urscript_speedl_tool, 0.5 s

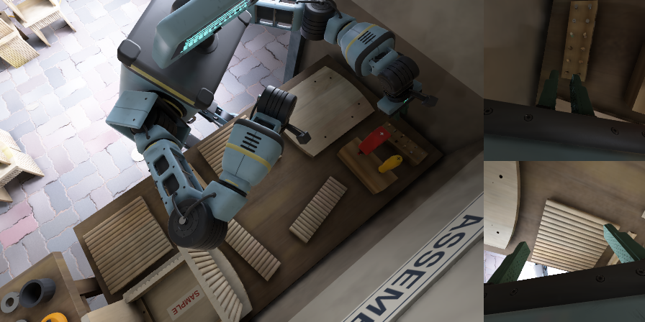R 49 680 298, 0 100 0, -35 0 -94, 110. L 474 729 413, 48 88 -6, -75 37 -55, 19. Base. Camera 880, -6 94 33, 100 6 0

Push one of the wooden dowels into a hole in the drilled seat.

speedl(in_tool([0.000, 0.000, 0.000, 0.00, 0.00, 0.00]), a=5) # right
rq_move(0) # right
speedl(in_tool([-0.027, 0.026, 0.091, -0.34, -0.06, -0.61]), a=5) # left
rq_move(212) # left
set_base([0.000, 0.000, 0.000])
